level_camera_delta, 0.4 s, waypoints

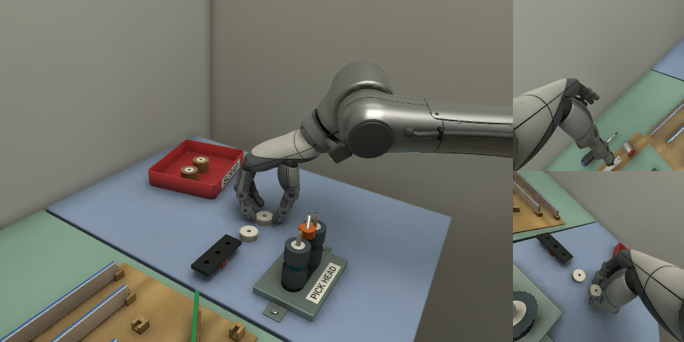R 33 353 515, -2 100 0, -95 -2 33, 22, tips 15 32 134, 25 70 135, 6 70 135, -11 69 131. L -327 119 156, 0 100 0, 74 0 -68, 104, tips 9 10 133, 25 -112 135, 6 -113 135, -11 -113 131. Base. Camera 1220, 3 48 88, 100 -5 0

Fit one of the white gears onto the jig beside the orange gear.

R500501500500500500485t501504499i500498499m500497499r500494500 L500500500
